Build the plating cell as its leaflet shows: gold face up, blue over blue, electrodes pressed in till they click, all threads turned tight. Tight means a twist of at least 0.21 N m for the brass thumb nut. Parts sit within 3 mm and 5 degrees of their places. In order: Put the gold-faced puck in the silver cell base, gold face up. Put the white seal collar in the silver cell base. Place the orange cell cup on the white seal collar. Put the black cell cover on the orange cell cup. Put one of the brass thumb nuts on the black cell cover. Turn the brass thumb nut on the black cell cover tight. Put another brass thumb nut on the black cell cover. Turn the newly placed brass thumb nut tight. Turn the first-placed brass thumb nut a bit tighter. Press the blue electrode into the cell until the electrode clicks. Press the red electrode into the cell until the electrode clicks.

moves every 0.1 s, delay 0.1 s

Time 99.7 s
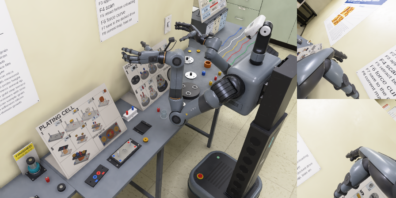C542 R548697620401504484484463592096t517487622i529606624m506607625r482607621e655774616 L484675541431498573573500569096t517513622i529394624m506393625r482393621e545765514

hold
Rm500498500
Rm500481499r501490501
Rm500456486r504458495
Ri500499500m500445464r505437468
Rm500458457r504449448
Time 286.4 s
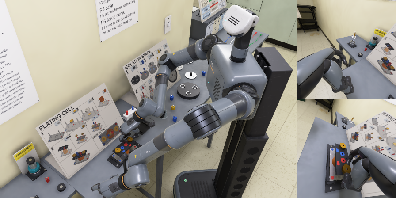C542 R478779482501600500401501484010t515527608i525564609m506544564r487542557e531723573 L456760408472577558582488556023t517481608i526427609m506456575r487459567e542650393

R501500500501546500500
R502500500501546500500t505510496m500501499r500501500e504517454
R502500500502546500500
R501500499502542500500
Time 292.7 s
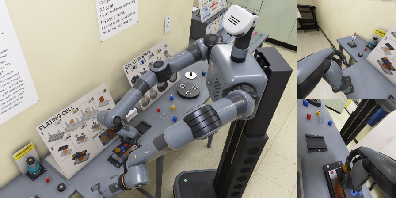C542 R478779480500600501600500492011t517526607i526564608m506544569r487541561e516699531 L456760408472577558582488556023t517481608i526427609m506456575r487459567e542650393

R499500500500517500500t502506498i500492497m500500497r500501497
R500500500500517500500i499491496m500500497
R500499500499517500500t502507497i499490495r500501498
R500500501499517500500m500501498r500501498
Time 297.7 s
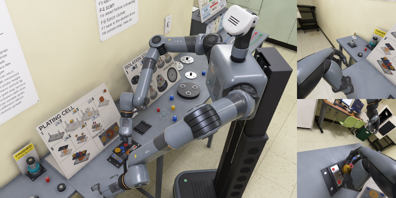C542 R478779481501600500488500401012t514527608i526564609m506545564r486543557e516692576 L456760408472577558582488556023t517481608i526427609m506456575r487459567e542650393

Rt501497500i500501499
Rt501497500i500502499
R500500500t502492501i501509500m500499504r500499504
Rt502493500m500500506r500498506
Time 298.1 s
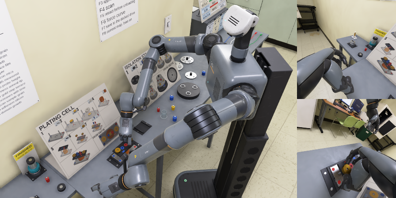C542 R478779481501600500487500401018t515522608i526568609m506544564r487542557e516692576 L456760408472577558582488556023t517481608i526427609m506456575r487459567e542650393

Rt502497499i501505500m500500506r500498507
Rt501501499m500500506r500499505
R500499500500495500500m500500505r500500504
R500499500500487500500m500500504
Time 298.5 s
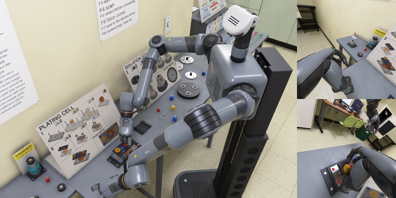C542 R478779481501600500490500400023t517519608i526573609m506544572r487540565e516692575 L456760408472577558582488556023t517481608i526427609m506456575r487459567e542650393

R500498499500478500500
R500497499500468500500r500500501
R501496498500462500500
R502496498500460500500
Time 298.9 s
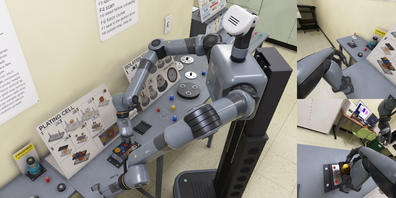C542 R478778481500600500541500409022t517520608i526573609m506544574r487540567e515697568 L456760408472577558582488556023t517481608i526427609m506456575r487459567e542650393

R501497499500460500500e493505460
R501499499501460500500
R501501499501460500500
R502503499501460500500
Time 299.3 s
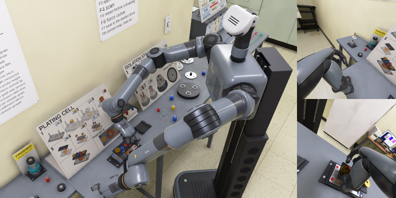C542 R478777480500600499586500449022t517520608i526573609m506544574r487540567e513699550 L456760408472577558582488556023t517481608i526427609m506456575r487459567e542650393

R502504500501465500500
R501503501501473500500
R500501501501483500500
R500501501501493501500
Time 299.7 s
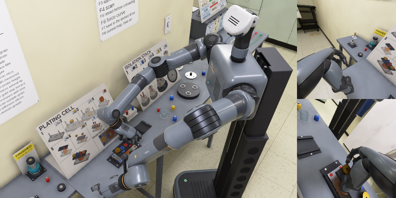C542 R479778480501600499598499481022t517520608i526573609m506544574r487540567e516700534 L456760408472577558582488556023t517481608i526427609m506456575r487459567e542650393

hold
hold
R500499500501500500500
hold
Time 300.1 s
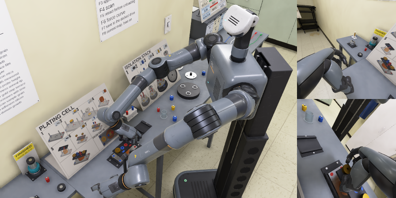C542 R478778481500600500598500482022t517520608i526573609m506544574r487540567e516700533 L456760408472577558582488556023t517481608i526427609m506456575r487459567e542650393

R500500500
hold
hold
Rt500503500i500498500
R500501500t500505500i499495500
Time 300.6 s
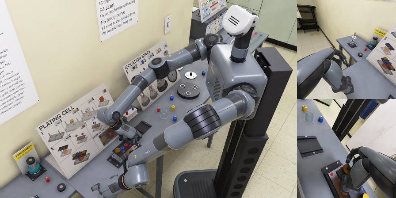C542 R478778481500600501598500482022t517520608i526573609m506544574r487540567e516700533 L456760408472577558582488556023t517481608i526427609m506456575r487459567e542650393

R500501500500501500500
Ri499495500
Ri499495500
Rt500497500i499495500
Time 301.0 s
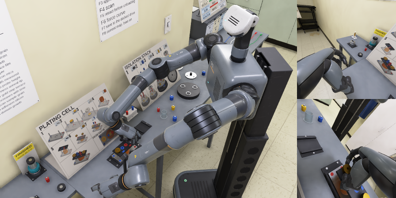C542 R478779480500600501598500481014t517524608i526566609m506544574r487540567e516700533 L456760408472577558582488556023t517481608i526427609m506456575r487459567e542650393

R500500500500501500500i500498500
R500500500t501505498i500495497m500500499r500500499
Rt501512497i499490495m500500497r500500497
R500500500500501500500t502517494i499486492
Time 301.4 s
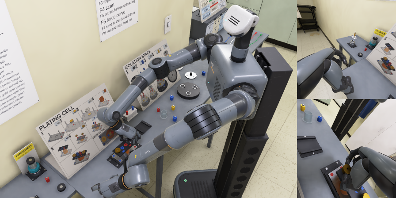C542 R478779480500600501598500480012t517525607i526564608m506544573r487540566e516700534 L456760408472577558582488556023t517481608i526427609m506456575r487459567e542650393

R500499500500503500500t501510497i499490495m500500497r500500497
R500499500500506500500t502506498i500494497m500500497r500500497e497496508
R500499500500511500500m500500497r500500497
R500499499500516500500t502505498m500500497r500500497
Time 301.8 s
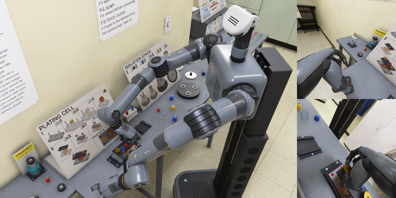C542 R478779481500600501595500467011t516527607i526564608m506544569r487541561e514699537 L456760408472577558582488556023t517481608i526427609m506456575r487459567e542650393

R500499499499518500500t502506498i499492497m500500497r500500497
R500499500499517500500t502508497i499490496m500500497
R500500500500514500500t503510496i499489495m500500497r500501498
R500500500500511500500t504512495i499487494m500500497r500501498
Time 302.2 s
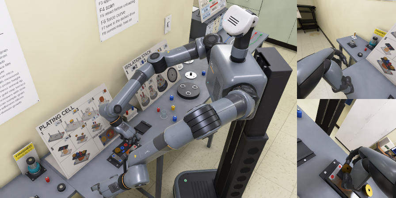C542 R478779480500600501585500448010t515527607i525563608m506544566r487541559e514700546 L456760408472577558582488556023t517481608i526427609m506456575r487459567e542650393

Rt505514494i499486493m500501498
Rt505516493i499485491r500501499
hold
Ri499485492r500501499
R500499500500501500500t506515493
R500499500500505500500
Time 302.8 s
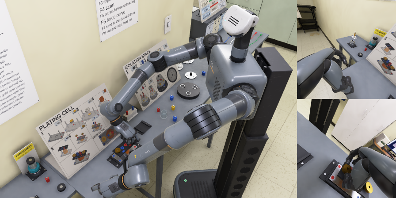C542 R478779481500600500583500444010t514528607i525563608m506545564r486543556e514700549 L456760408472577558582488556023t517481608i526427609m506456575r487459567e542650393

R500500500500509500500
R500500500500513500500e500497515
R500499500500516500500
R500499500500514500500
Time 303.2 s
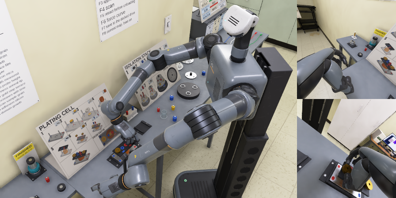C542 R478779481500600501573500432009t513528607i525563608m506545564r486543556e514699555 L456760408472577558582488556023t517481608i526427609m506456575r487459567e542650393

R500499500500511500500
Rt509515493
hold
hold
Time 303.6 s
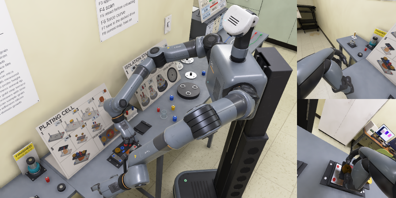C542 R478779481500600501564500423009t513528607i525563608m506545564r486543556e514699558 L456760408472577558582488556023t517481608i526427609m506456575r487459567e542650393

R500500500500505500500
R500500500500509500500
R500499500500513500500
R500499500499517500500
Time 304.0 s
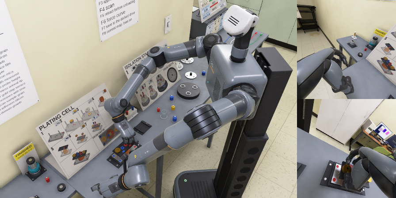C542 R478779481500600501558500418010t514528607i525563608m506545564r486543556e514699561 L456760408472577558582488556023t517481608i526427609m506456575r487459567e542650393

R500500500499515500500e501495515
R500500500500511500500
R500499500500506500500
hold
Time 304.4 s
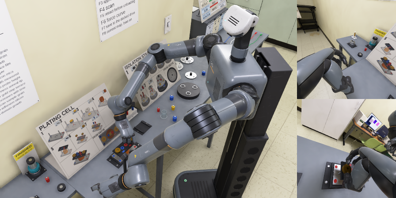C542 R478779481500600500541500409010t514528607i525563608m506545564r486543556e515697566 L456760408472577558582488556023t517481608i526427609m506456575r487459567e542650393

hold
hold
R500500500500505500500
R500500500500509500500
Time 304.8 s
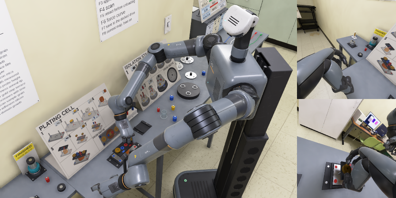C542 R478779481501600500539500408010t514528607i525563608m506545564r486543556e515697566 L456760408472577558582488556023t517481608i526427609m506456575r487459567e542650393

R500499501500514500500t509515492
R499500501501517500500
R499500500500515500500
R500499500500511501500
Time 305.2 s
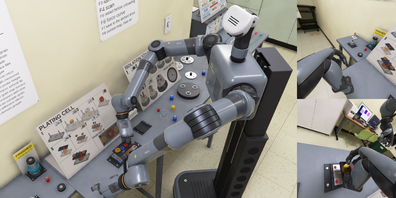C542 R478779481501600500519500402010t514528607i525563608m506545564r486543556e516695571 L456760408472577558582488556023t517481608i526427609m506456575r487459567e542650393

R500500500500506501500
R500500500500503500500
hold
hold
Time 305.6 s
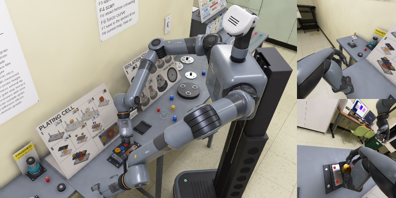C542 R478779481500600500514500401009t514528607i525563608m506545564r486543556e516695572 L456760408472577558582488556023t517481608i526427609m506456575r487459567e542650393

R500500500500505500500
R500500500500509500500t510515492e499491503
R500500501500514500500
R500500501500517500500
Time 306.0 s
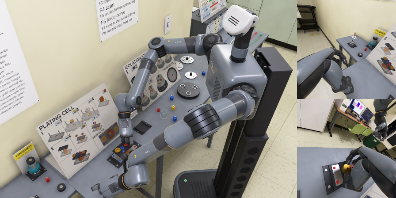C542 R477779481500600500502500400009t514528607i525563608m506545564r486543556e516692573 L456760408472577558582488556023t517481608i526427609m506456575r487459567e542650393

R500500501500515500500
R500499500500511500500
R500499500500507500500
hold
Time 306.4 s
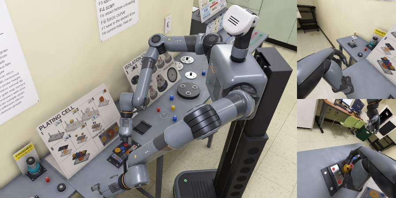C542 R478779481501600500487500401009t514528607i525563608m506545564r486543556e516690575 L456760408472577558582488556023t517481608i526427609m506456575r487459567e542650393

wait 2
Rt511516492
Rt506508497i499492497
Rt499500500i500499500
Rt500499500i500501500
Rt501498500
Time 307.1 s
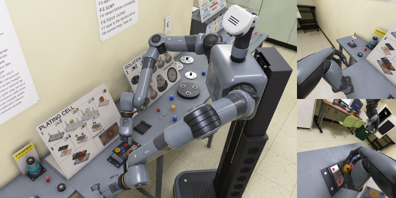C542 R478779481501600500486500401011t512527608i526565609m506545564r486543556e516690575 L456760408472577558582488556023t517481608i526427609m506456575r487459567e542650393

Rt502497500i500501499
Rt501497500i500502499
Rt502493501i501507500m500499504r500499504
Rt504493500i501508501m500498507r500499505
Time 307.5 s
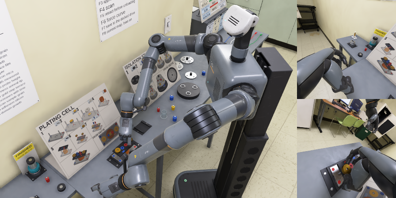C542 R477779481501600500486500401017t514523608i526568608m506545564r486542557e516690575 L456760408472577558582488556023t517481608i526427609m506456575r487459567e542650393

Rt503497500i500505501m500498507r500500506
Rt502500499m500500506r500499506
R500500500500495500500m500501505
R500500500500487500500r500499504
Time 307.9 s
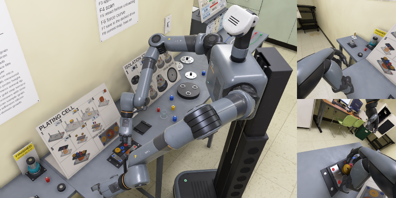C542 R477779481501600500488500401022t517520607i526573609m506544573r487541565e516690575 L456760408472577558582488556023t517481608i526427609m506456575r487459567e542650393

R500498500500478500500m500500502
R500497499500469500500
R501496498500463500500
R502496498500460500500
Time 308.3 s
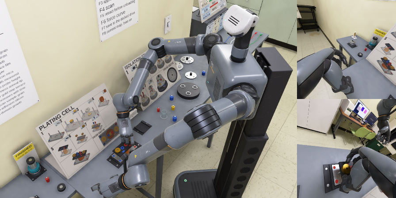C542 R477778481500600500531500405022t517520607i526573609m506544575r487541567e515695568 L456760408472577558582488556023t517481608i526427609m506456575r487459567e542650393

R502497498500460500500e494507462
R502499499501460500500
R501500499501459500500
R501503500501459500500
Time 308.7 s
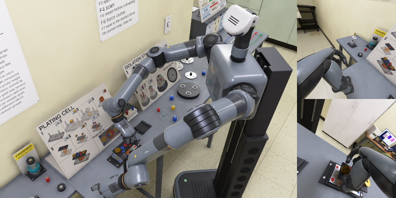C542 R478778480500600499585500447022t517520607i526573609m506544575r487541567e513698551 L456760408472577558582488556023t517481608i526427609m506456575r487459567e542650393

R501504500501464500500
R501503500501472500500
R501502501502481501500
hold
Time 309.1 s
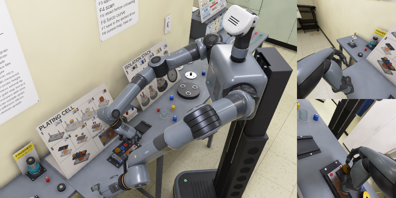C542 R479779480500600500598499480022t517520607i526573609m506544575r487541567e515699534 L456760408472577558582488556023t517481608i526427609m506456575r487459567e542650393

R500500501501498500500
hold
hold
R499499500t500505500i499495500
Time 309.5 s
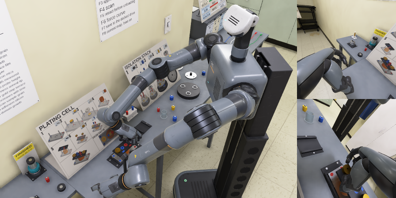C542 R479779480501600500598499482022t517520607i526573609m506544575r487541567e516699533 L456760408472577558582488556023t517481608i526427609m506456575r487459567e542650393

R499499500500501501500
Ri499495500
R500500501500501500500i499495500
Rt500501500i499495500
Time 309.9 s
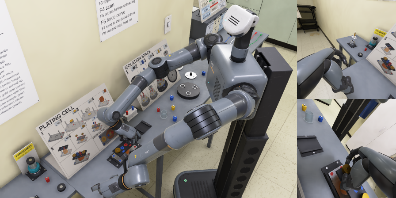C542 R478779481500600500598500481014t517525607i526567609m506544575r487541567e515699534 L456760408472577558582488556023t517481608i526427609m506456575r487459567e542650393

Rt500502500i500498500
R500500500500501500500t501501499i500497498
Rt501509497i499490495m500500497r500500498
Rt502516494i499484491r500500497
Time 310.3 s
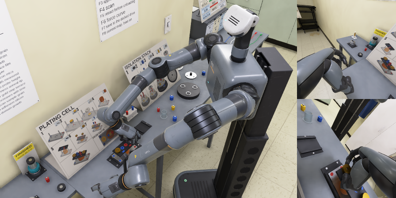C542 R478779480500600500598500480012t517526607i526565608m506544574r487541566e515699534 L456760408472577558582488556023t517481608i526427609m506456575r487459567e542650393

R500500500500501500500t502518494i499483491m500500497
R500500500500503500500t502519493i498482491m500500497r500500497e498496503
R500499500500506500500m500500497r500500497
R500499500500511500500m500500497
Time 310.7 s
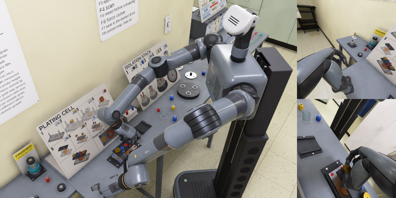C542 R478779481500600500597500475010t516527607i525564608m506544570r487541562e515698536 L456760408472577558582488556023t517481608i526427609m506456575r487459567e542650393

R500500499500515500500t504518492m500500497r500500497
R499500500500517500500
R499500500500517500500t505516493i499484491m500500497r500500497
R500500499500515500500t506512495i499486493m500500497r500501497
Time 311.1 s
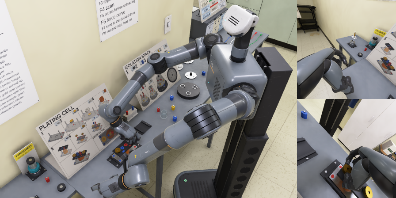C542 R478779481500600501588501452009t513528607i525563608m506544567r487541559e514699545 L456760408472577558582488556023t517481608i526427609m506456575r487459567e542650393

R500499499499511500500t507514494i499485492m500500497
Rt508516493i499483491m500501498
R500500499500502500500t508517492r500501499
hold
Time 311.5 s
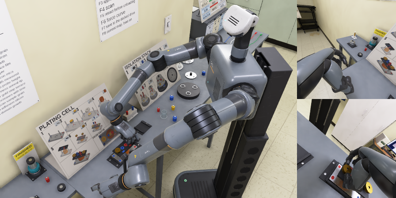C542 R478779481500600500583500444009t513528607i525563608m506545564r487542557e513699549 L456760408472577558582488556023t517481608i526427609m506456575r487459567e542650393

hold
R499500500500504500500
R499500500500509500500
R499500500500514500500e499497515
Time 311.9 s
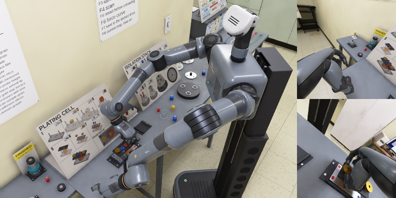C542 R478779481500600501579500439009t512529607i525563608m506545564r486543556e514699551 L456760408472577558582488556023t517481608i526427609m506456575r487459567e542650393

R499500500500517500500
R499500500500515500500
R499500500500511500500t511517492
R500500501500506500500
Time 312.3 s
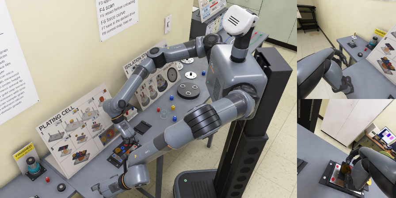C542 R478779480500600500565500424008t513529607i525562608m506545564r486543556e513698557 L456760408472577558582487556023t517481608i526427609m506456575r487459567e542650393

hold
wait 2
Rt507513495i499487493
Rt503504498i500495498
Rt500499500i500501500
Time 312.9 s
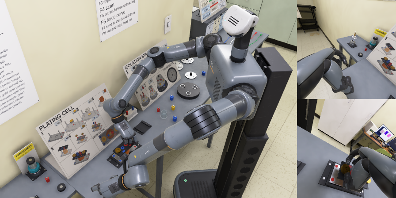C542 R478779480500600500564500423008t513529607i525563608m506545564r486543556e514698557 L456760408472577558582487556023t517481608i526427609m506456575r487459567e542650393

Rt500498500
Rt501498500i500501500
Rt501497500i500501500
Rt502494501i501506500m500500502r500499502
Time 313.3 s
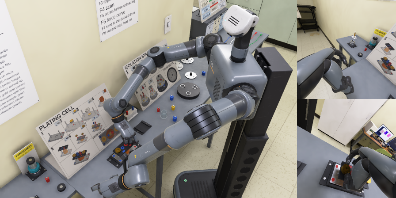C542 R478779480500600500564500423012t512526607i526565609m506545564r486543556e514698558 L456760408472577558582488556023t517481608i526427609m506456575r487459567e542650393

Rt504490501i501510500m500499505r500499505
Rt505492501m500498507r500499505
Rt503497500i500504500m500499507r500499506
R500499500t501501499m500500506r500499505
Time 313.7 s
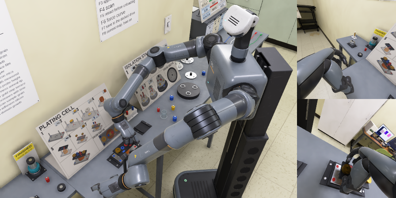C542 R478779481500600500564500423025t517517608i526574609m506543572r487541563e514698558 L456760408472577558582488556023t517481608i526427609m506456575r487459567e542650393

R500493500t500502499i500499500r500499504
R500487500500502500500
R499485500500510500500m500500501r500500501
R499485499500520500500r500500501e500487521
